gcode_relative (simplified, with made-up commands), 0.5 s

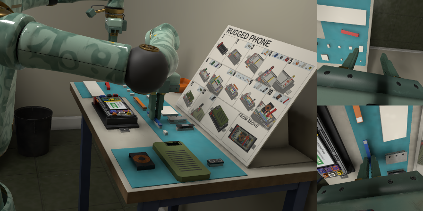R 536 -110 22, 0 0 -100, 100 2 0, 7. L 502 291 112, 0 0 -100, 11 99 0, 58. Base. Camera 167 -1055 403, 35 88 -33, 94 -34 10

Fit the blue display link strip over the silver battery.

T1 G91 G1 X-0.1 Y-0.1 Z9.6 A0.0 B0.0 C0.0 S0.0
